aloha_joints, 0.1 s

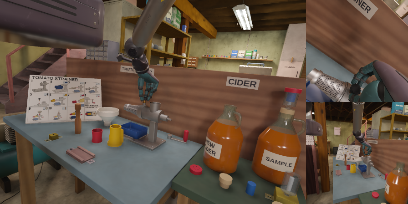R joints 26 71 47 109 43 -46 -67, 566 106 966, 0 1 -100, 100 -1 0, 18, tips 15 29 125, 24 62 125, 6 63 125, -10 42 56, -22 42 51. Torso joints 901. Camera -38 -335 1110, 82 53 -21, 56 -82 9
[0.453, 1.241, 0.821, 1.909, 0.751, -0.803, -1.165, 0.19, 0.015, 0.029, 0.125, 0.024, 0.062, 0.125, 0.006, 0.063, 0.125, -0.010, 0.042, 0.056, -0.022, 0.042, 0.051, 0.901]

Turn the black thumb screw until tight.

[0.415, 1.253, 0.838, 1.894, 0.828, -0.917, -1.076, 0.04, 0.016, 0.046, 0.120, 0.022, 0.056, 0.124, 0.006, 0.056, 0.123, -0.011, 0.042, 0.056, -0.021, 0.042, 0.051, 0.902]
